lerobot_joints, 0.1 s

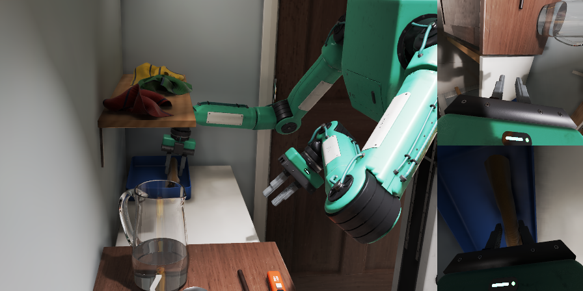R joints 23 31 -19 84 34 -88 -78, 623 -384 41, 17 0 -99, -99 0 -17, 37. L joints 46 34 -100 137 -6 -102 8, 385 96 148, 71 -1 -70, 70 1 71, 24. Torso joints 728. Base. Camera 639 1175 618, -10 -95 -30, -99 10 2
{"right_j1.pos": 22.9, "right_j2.pos": 31.3, "right_j3.pos": -18.5, "right_j4.pos": 83.7, "right_j5.pos": 33.6, "right_j6.pos": -87.6, "right_j7.pos": -77.8, "right_grip.pos": 34, "left_j1.pos": 45.6, "left_j2.pos": 34.3, "left_j3.pos": -100.2, "left_j4.pos": 136.7, "left_j5.pos": -5.8, "left_j6.pos": -102.4, "left_j7.pos": 7.7, "left_grip.pos": 22, "t1.pos": 727.5, "forward.pos": 0.0, "left.pos": 0.0, "turn_left.pos": 0.0}

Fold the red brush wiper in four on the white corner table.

{"right_j1.pos": 21.2, "right_j2.pos": 32.2, "right_j3.pos": -17.8, "right_j4.pos": 87.4, "right_j5.pos": 32.8, "right_j6.pos": -86.0, "right_j7.pos": -76.6, "right_grip.pos": 36, "left_j1.pos": 45.6, "left_j2.pos": 34.3, "left_j3.pos": -100.2, "left_j4.pos": 136.7, "left_j5.pos": -5.8, "left_j6.pos": -102.4, "left_j7.pos": 7.7, "left_grip.pos": 22, "t1.pos": 727.5, "forward.pos": 0.0, "left.pos": -0.1, "turn_left.pos": 0.0}
